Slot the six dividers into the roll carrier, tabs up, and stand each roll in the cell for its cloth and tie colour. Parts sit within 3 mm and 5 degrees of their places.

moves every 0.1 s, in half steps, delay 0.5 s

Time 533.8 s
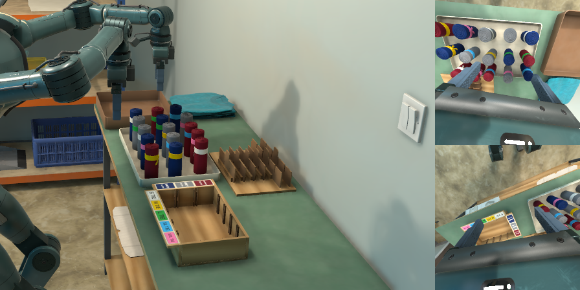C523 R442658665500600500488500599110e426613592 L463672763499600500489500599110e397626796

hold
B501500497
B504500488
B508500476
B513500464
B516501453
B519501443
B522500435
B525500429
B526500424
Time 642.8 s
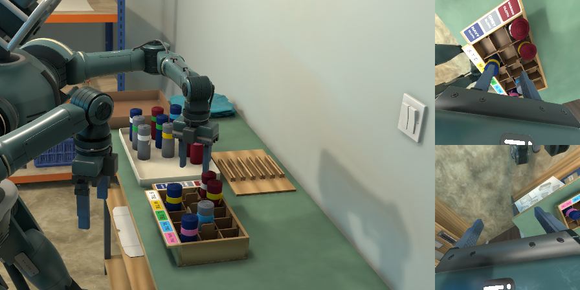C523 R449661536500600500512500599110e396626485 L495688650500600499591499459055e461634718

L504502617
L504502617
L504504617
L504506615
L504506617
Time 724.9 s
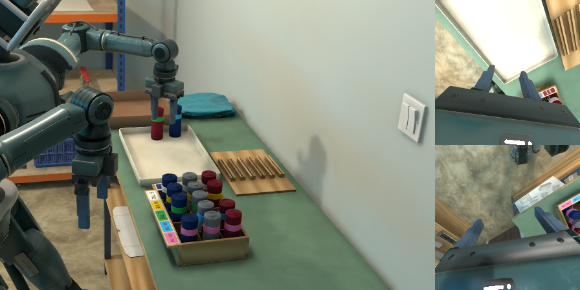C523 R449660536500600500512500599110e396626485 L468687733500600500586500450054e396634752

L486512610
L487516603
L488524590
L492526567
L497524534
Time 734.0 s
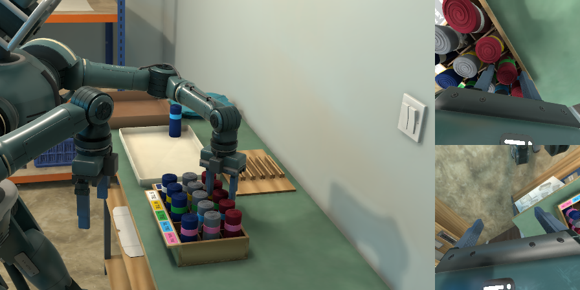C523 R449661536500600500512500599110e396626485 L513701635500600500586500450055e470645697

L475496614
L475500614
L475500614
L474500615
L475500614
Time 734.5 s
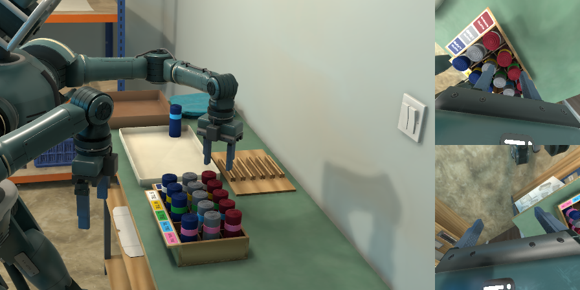C523 R449660536500600500512500599110e396626485 L509685652501600500587499450055e463638715

L475500614
L475500614
L475500614e430486547
L475500614e429488539
L475500614
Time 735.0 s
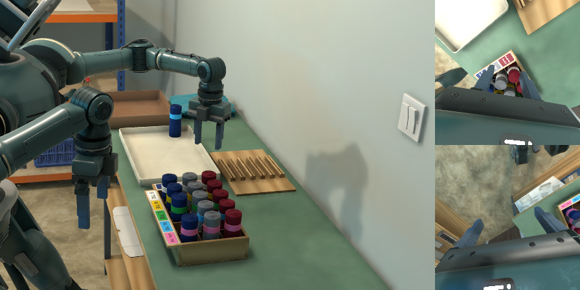C523 R449661536500600500512500599110e396626485 L501685685500600500586499450055e445639735

L474502615
L475502617
L475502614
L475502614
L475504614
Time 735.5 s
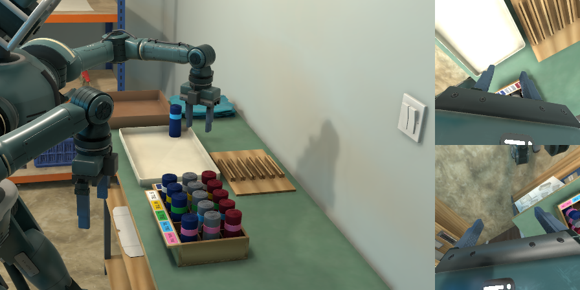C523 R449661536500600500512500599110e396626485 L495685712500600500586500450055e426637746

L475506614
L475506614
L475508614
L474512612
L474516612
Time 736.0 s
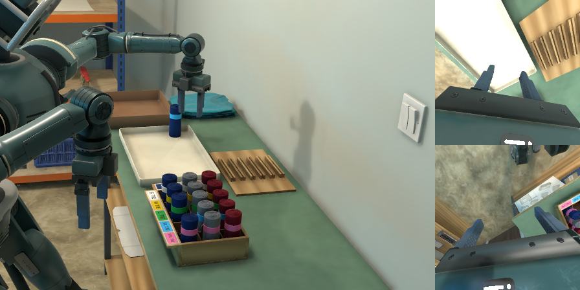C523 R449661536500600500512500599110e396626485 L488685743500600500586500450055e413636751

L476522607
L480530594
L485532569503500500500
L493530539
L498522514
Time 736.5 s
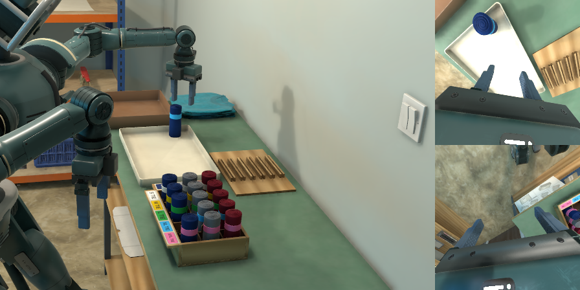C523 R449661536500600500512500599110e396626485 L481688772500600499586500450055e410636751

L502514501
L501508498
hold
hold
hold
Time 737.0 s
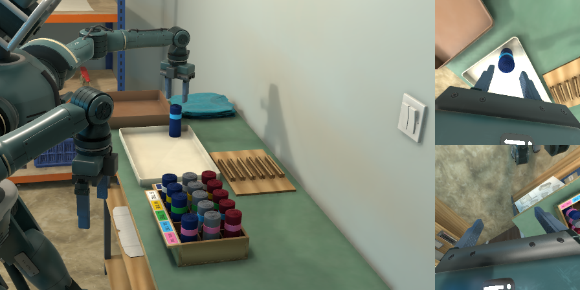C523 R449661536500600500512500599110e396626485 L476695791500600500587500450055e414637750

L500514500
L500526500
L499534502
L500534500
L500528500
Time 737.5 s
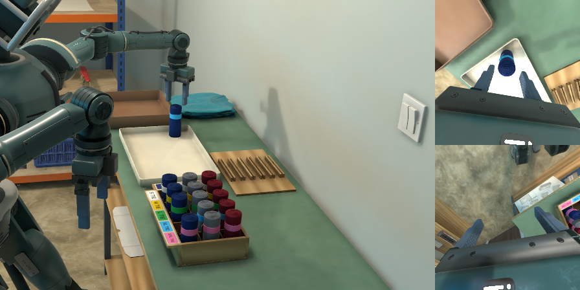C523 R449661536500600500512500599110e396626485 L477696791500600500586500450055e414637750

L500518500
hold
hold
L500500500500500500478
hold
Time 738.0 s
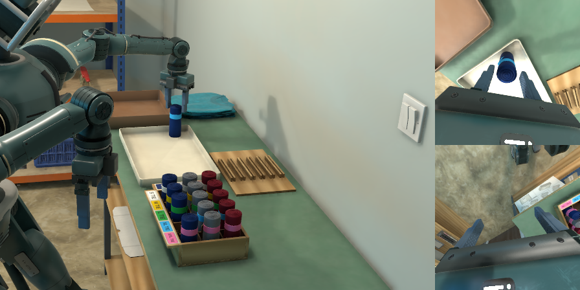C523 R449661536500600500512500599110e396626485 L476704791500600500586500450055e415638750

hold
hold
L500496500
L500482497
L500462494500500500490
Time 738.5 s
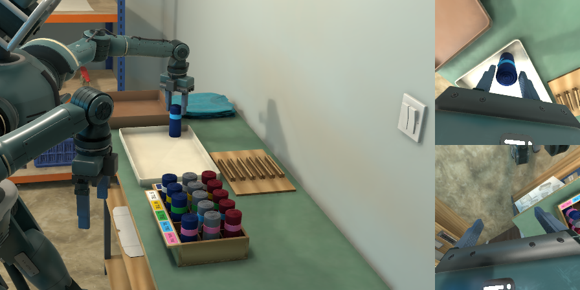C523 R449661536500600500512500599110e396626486 L476705791500600500586500450041e415638750

L501438477
L503422457
L504420435
L504430416
L506444402
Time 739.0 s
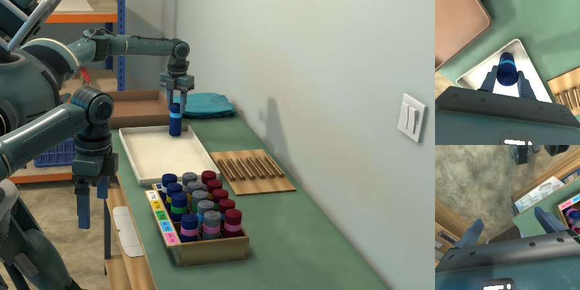C523 R449661536500600500512500599110e396626486 L476701790500600500586500450040e414638750

L507454395497500500500
L508464390
L506470389
L508476387
L509478386
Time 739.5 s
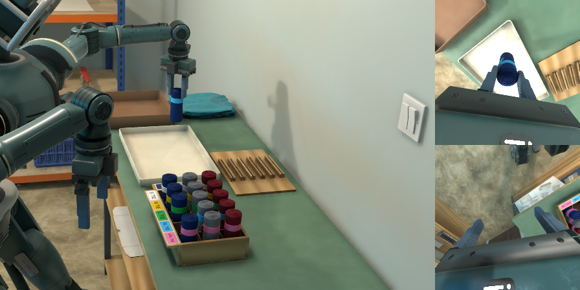C523 R449661536500600500512500599110e396626486 L478683772500600501587500450040e406635752

L509482383
L508484385
L508488385
Re499500502 L509488386e552500487
L509490386e555498482
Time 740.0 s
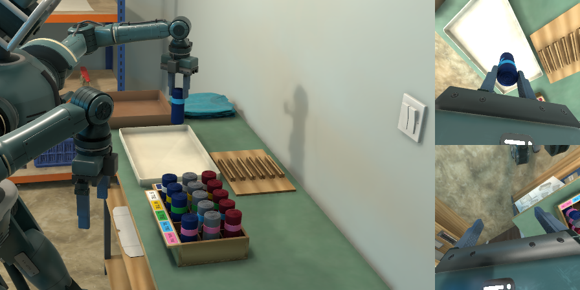C523 R449661536500600500512500599110e396626486 L480675744500600501587500450040e407634752

L508490385e562496477
L505496385e569498473
L508494385
L508496385
L508496385
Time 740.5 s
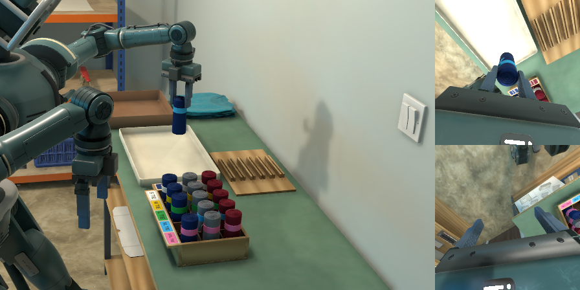C523 R449660536500600500512500599110e396626485 L483671714501600500587500450040e419635749

L508498387
L508498387e576490437
L506498386
L508500385
L506502386
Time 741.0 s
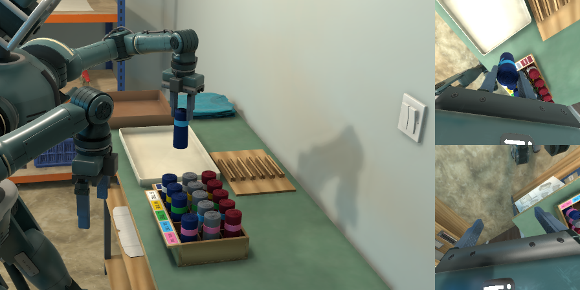C523 R449661536500600500512500599110e396626485 L485670683500600500587500450040e439635739

L506502386
L508500387
L508502387
L508504387e538490401
L508506390500500500500e530488402
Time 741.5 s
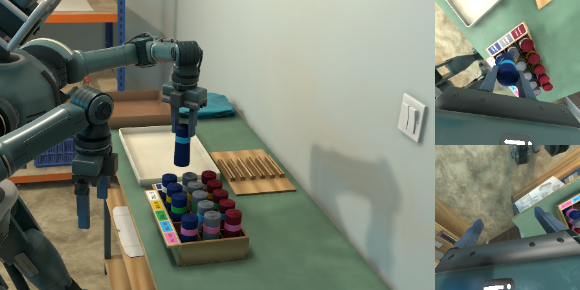C523 R449661536500600500512500599110e396626486 L487670653500600500587500450040e459633720

L505512409
L503524436
L503546469
L504562490
L500556500
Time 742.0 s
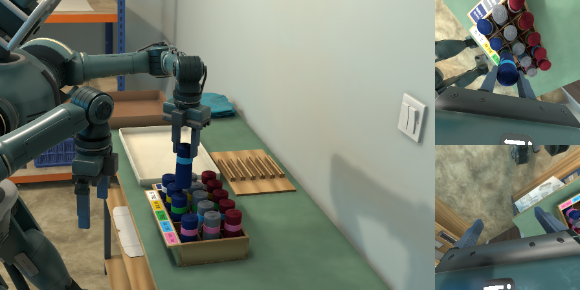C523 R449660536500600500512500599110e396626485 L490671623500600500587500450040e471631694

L499536502
L500520500
L500510500
L502504501
hold
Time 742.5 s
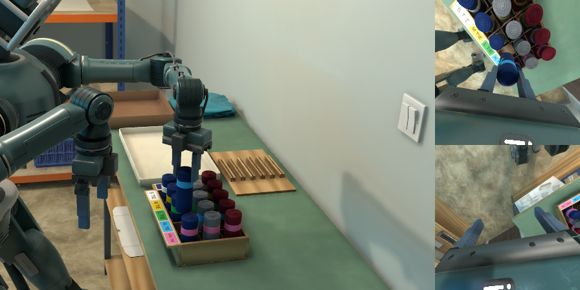C523 R449661536500600500512500599110e396626485 L490683615500600500587500450040e473637687

hold
hold
L502512501
L502526501
L502548501
L502564501
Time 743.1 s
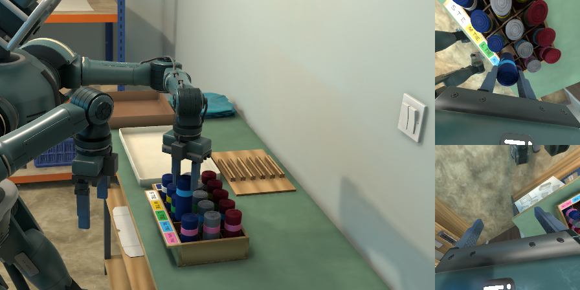C523 R449661536500600500512500599110e396626485 L490685615500600500586500450040e473639687

L502568501e497526503
L502562501
L501544498
L500528500
L500512500
hold
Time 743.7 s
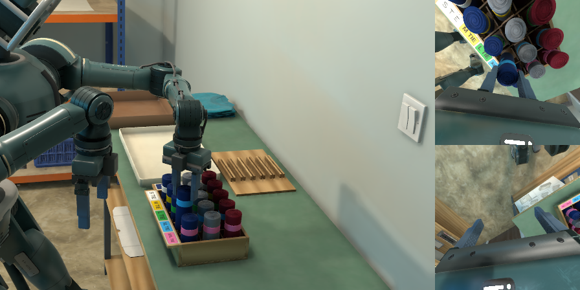C523 R449661536500600500512500599110e396626485 L491697615500600500587500450040e472645688

hold
L500502500500500500514
hold
hold
hold
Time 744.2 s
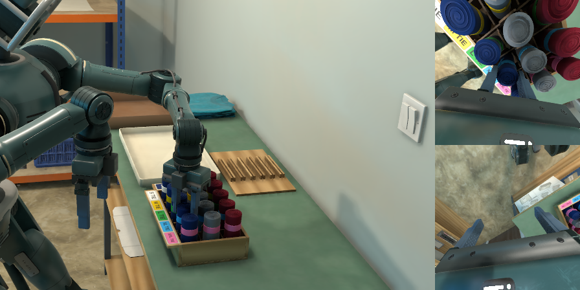C523 R448660536500600500512500599110e396626485 L491705615500600500587500450040e472647688

hold
hold
hold
hold
L500488500
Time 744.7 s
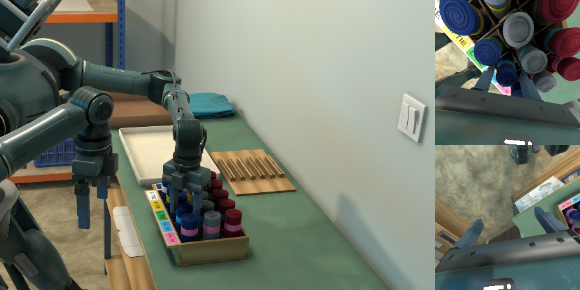C523 R449661536500600500512500599110e396626486 L491705615500600500587500450054e472648688

L500470500
L496442499500500500540
L491414498500500500540
L477400493500500500540
L452402485500500500540
L429426481500500500534e501460487
L416460477e503474479
L425488480e502490483
L448502487
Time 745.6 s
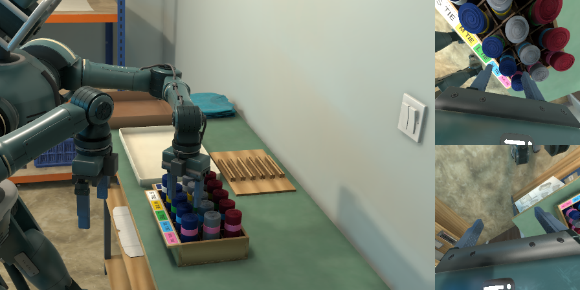C523 R449661536500600500512500599110e396626486 L490691615501600500587499450072e473640687

L471504493
L487502497
L494504498
hold
hold
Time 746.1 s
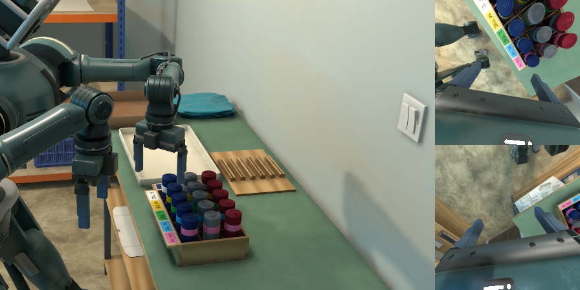C523 R448661536500600500512500599110e396627486 L472678610501600500587499450110e473635684

hold
hold
hold
hold
hold
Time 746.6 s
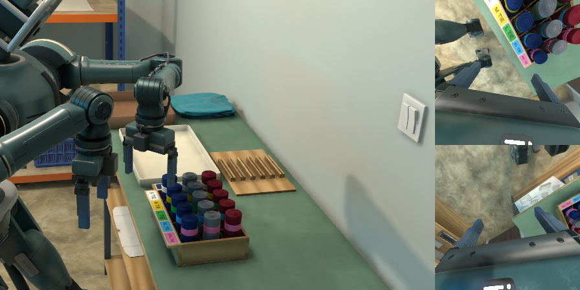C523 R449661536500600500512500599110e396627486 L469679609501600500587499450110e474635683

hold
hold
hold
hold
hold
